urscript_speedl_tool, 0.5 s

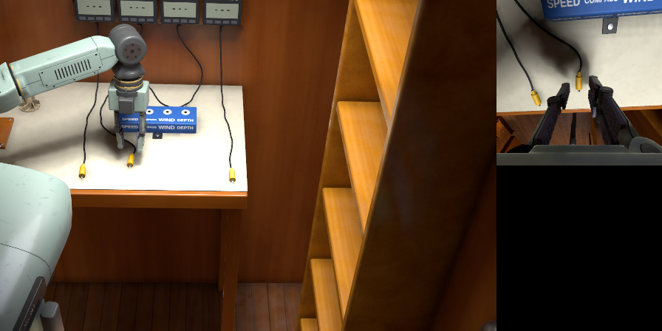R -209 1146 1324, 0 99 -13, 100 0 -3, 32. Camera 1206, 4 67 74, 100 -6 0

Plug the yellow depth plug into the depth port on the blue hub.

speedl(in_tool([0.003, -0.001, 0.018, 0.00, 0.00, -0.01]), a=5)
rq_move(186)
